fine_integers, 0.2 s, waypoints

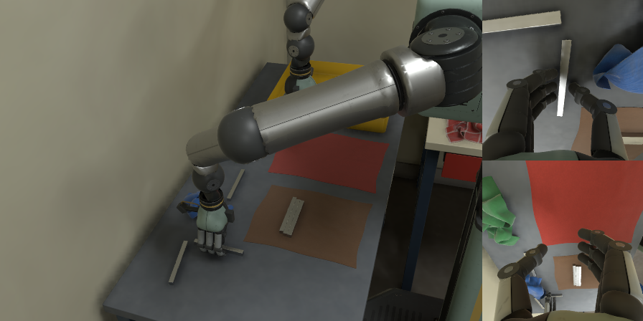R 439 -188 158, 0 1 -100, -100 0 0, 49, tips 0 -34 145, 23 32 146, 0 33 146, -23 33 146. L 544 239 18, 0 -1 -100, -1 -100 1, 17, tips 0 19 145, 23 -17 146, 0 -16 147, -23 -16 147. Base. Camera 96 1051 998, 32 -72 -61, -93 -35 -7
43902,-18831,15797,-22176,22160,118,4915,0,-3427,14477,2303,3245,14630,0,3258,14631,-2303,3259,14631,54395,23892,1796,31365,-94,35,1742,0,1869,14501,2303,-1676,14649,0,-1643,14651,-2303,-1646,14652,0,0,0

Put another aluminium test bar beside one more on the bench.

43902,-18812,15802,-22177,22163,113,4920,0,-3433,14488,2303,3282,14636,0,3295,14637,-2303,3296,14637,54394,23905,1791,31367,-92,34,854,0,1369,14501,2303,-1175,14650,0,-1142,14652,-2303,-1145,14652,-25,7,0
